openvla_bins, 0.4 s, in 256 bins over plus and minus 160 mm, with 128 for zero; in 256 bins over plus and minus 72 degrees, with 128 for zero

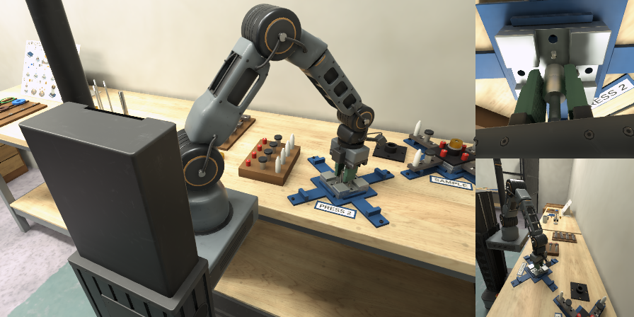R 315 44 926, 4 84 54, 45 46 -76, 24. Base. Camera 1465, -5 -84 -54

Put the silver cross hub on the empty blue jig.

128 128 128 128 128 128 105 128 128 128
